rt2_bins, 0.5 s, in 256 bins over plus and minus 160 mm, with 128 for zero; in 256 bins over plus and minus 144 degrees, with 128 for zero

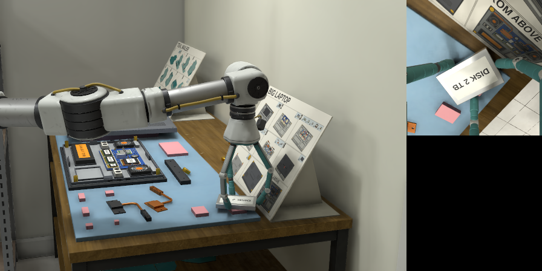R 755 -440 35, 0 0 -100, 6 -100 0, 75, tips 0 -43 200, 38 22 200, -39 22 200. Base. Camera 255 -1649 553, 31 91 -27, 95 -32 1

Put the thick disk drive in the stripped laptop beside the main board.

0 128 128 134 128 128 128 169 128 132 127 123 124 127 134 125 127 128 128 128
